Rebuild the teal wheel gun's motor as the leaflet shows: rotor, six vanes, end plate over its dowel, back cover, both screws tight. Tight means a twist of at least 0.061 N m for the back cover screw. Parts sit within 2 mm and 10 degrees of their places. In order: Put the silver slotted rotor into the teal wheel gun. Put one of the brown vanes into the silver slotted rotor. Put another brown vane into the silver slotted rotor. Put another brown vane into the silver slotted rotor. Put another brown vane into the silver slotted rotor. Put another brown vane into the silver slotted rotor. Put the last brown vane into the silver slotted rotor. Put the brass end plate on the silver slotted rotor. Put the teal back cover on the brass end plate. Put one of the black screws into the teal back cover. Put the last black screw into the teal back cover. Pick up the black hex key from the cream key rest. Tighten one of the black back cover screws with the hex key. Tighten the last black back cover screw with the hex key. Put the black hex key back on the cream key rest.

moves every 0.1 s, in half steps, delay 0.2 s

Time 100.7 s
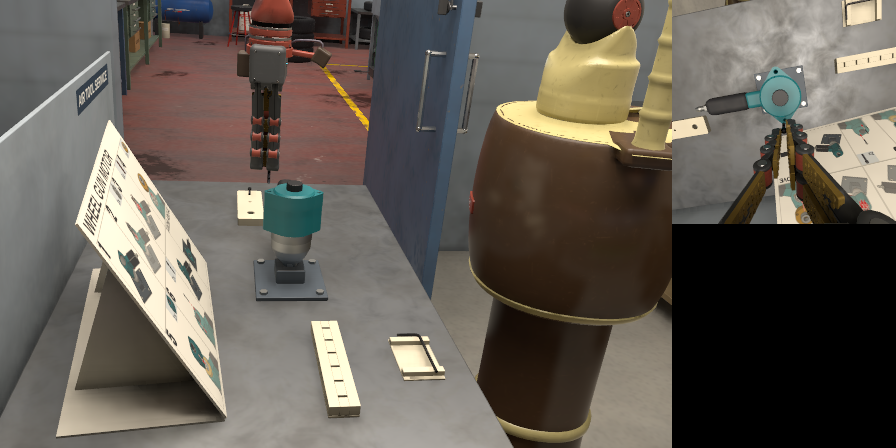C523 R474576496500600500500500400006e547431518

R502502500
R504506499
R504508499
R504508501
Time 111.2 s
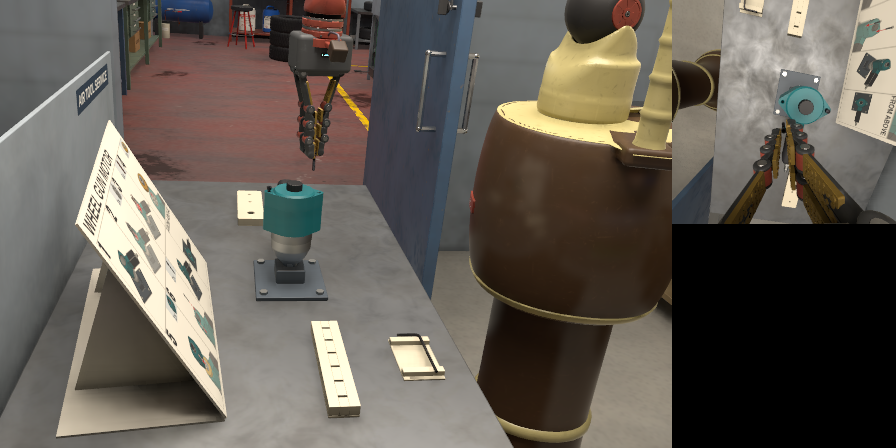C523 R495572503500600501407500464007e562422522

R503520495
hold
hold
hold
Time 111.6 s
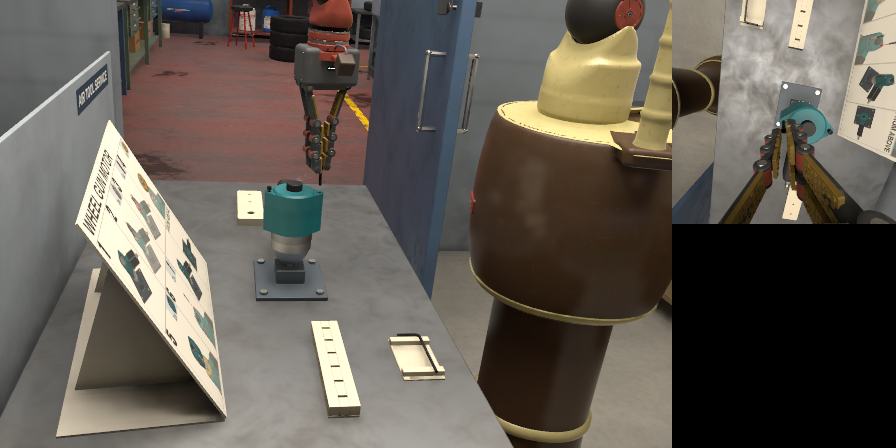C523 R496576500500600500407501464007e560424520

hold
hold
hold
R503496504
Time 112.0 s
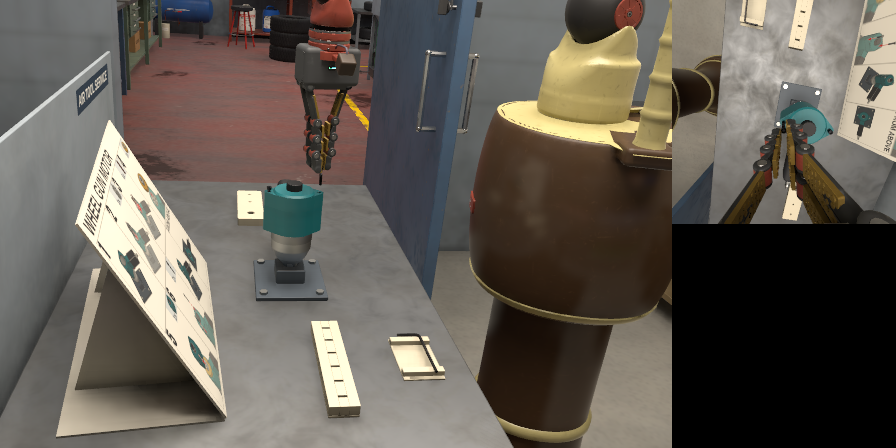C523 R496576500500600500407500464007e560424520

hold
hold
hold
hold
R502498502500500502500
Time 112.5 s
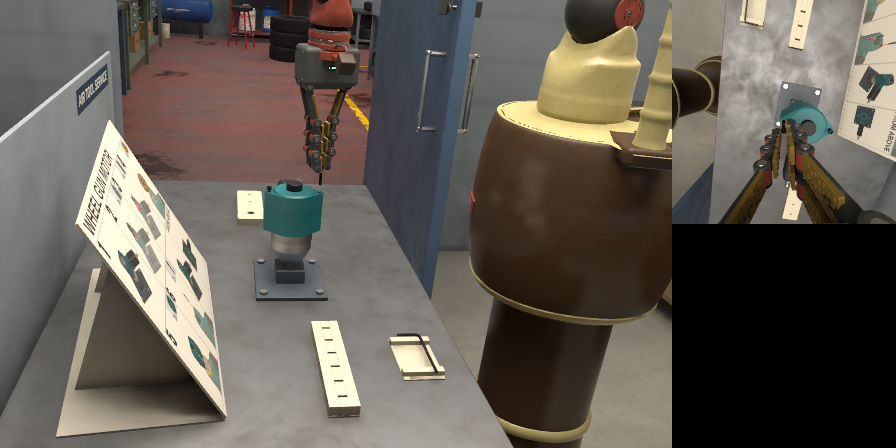C523 R496576500500600500407500464007e560424520

R503500504501500504500
R503504504499500504500
R502506502
R502506502
R502506502
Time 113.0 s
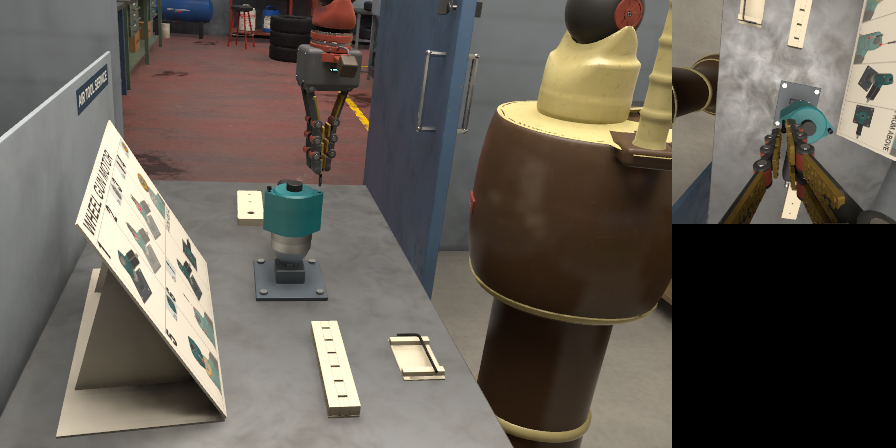C523 R496577500498600500407499464007e560424520

R502506502
R502506502
R502508502
R502508502
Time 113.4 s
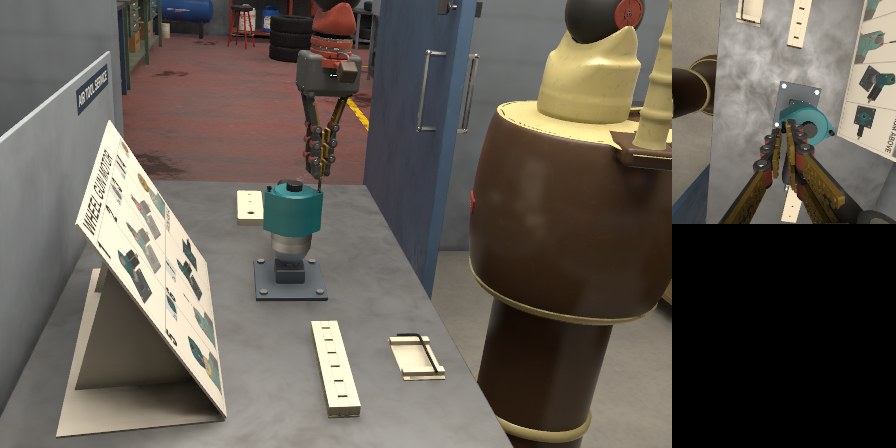C523 R496579500498600500407498464007e559425520

R502506502
R502506502
R503508504
R503508504
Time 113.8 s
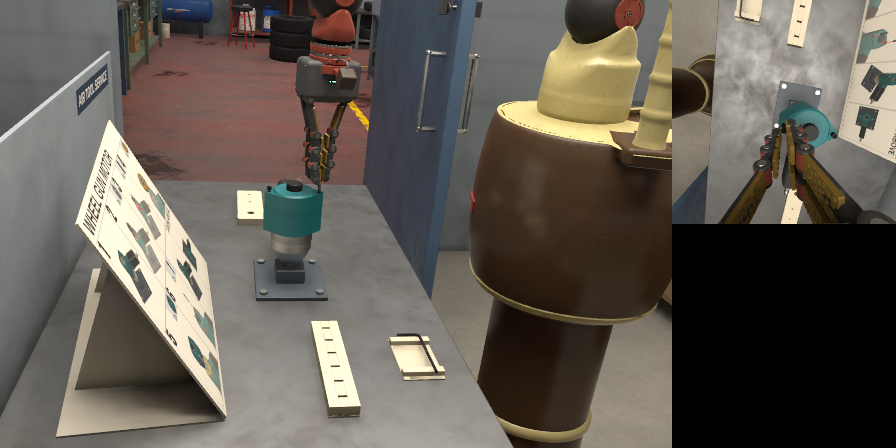C523 R496581500498600500407498464007e557426520

R502506502
R502506502
R504504501
hold
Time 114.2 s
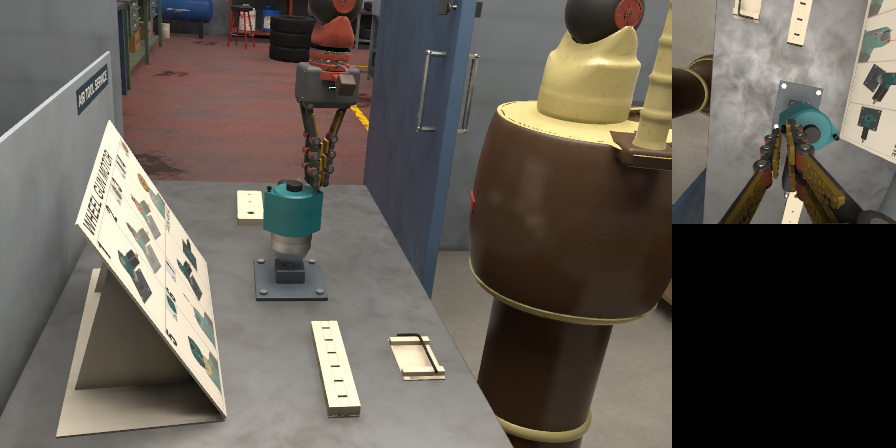C523 R496583500498600500407498464007e556428519

hold
hold
hold
R502498502500500500514
R502498502500500500509
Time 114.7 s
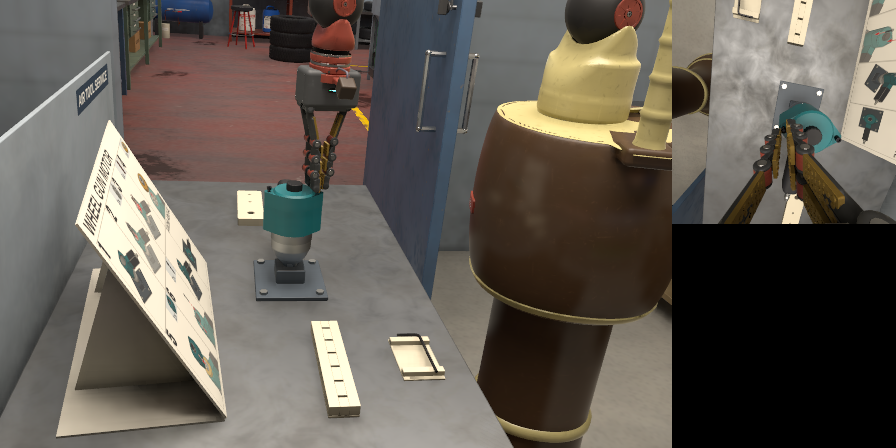C523 R496584500498600500407498464007e556428519

hold
hold
hold
hold
R502494502
